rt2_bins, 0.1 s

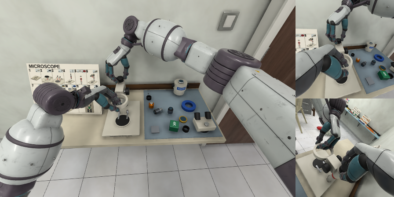R 820 118 968, 0 -1 -100, -41 91 -1, 29, tips 21 30 154, 34 81 155, 9 79 155. L 646 121 921, 1 -58 -82, -100 -1 0, 6, tips 21 -47 153, 34 -73 154, 9 -72 154. Base. Head -3 43. Camera 232 -4 1351, 73 -4 -68, -5 -100 0

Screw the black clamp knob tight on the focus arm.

0 128 128 128 129 128 103 226 128 134 127 128 123 128 128 127 127 128 128 128 128 128 128 255 128 128 128 128 128 128 128 128 128 128 128 128 128 128
